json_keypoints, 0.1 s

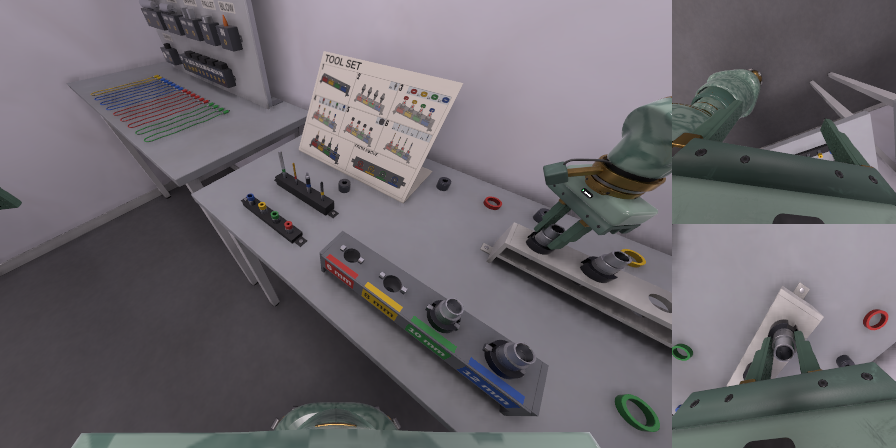R 425 -405 969, 0 0 -100, 100 8 0, 30. L 313 401 1113, 0 1 -100, 98 19 0, 110. Base. Head 0 50. Camera 170 0 1305, 64 0 -76, 0 -100 0
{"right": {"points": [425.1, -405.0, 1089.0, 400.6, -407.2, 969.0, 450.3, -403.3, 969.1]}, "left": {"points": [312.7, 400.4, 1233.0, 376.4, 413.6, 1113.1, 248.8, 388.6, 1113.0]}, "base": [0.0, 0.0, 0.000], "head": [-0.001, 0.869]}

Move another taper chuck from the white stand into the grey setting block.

{"right": {"points": [425.2, -405.0, 1094.1, 405.8, -406.8, 974.0, 445.3, -403.7, 974.1]}, "left": {"points": [312.7, 400.6, 1233.0, 376.3, 413.7, 1113.0, 248.8, 388.8, 1113.0]}, "base": [0.0, -0.2, 0.001]}
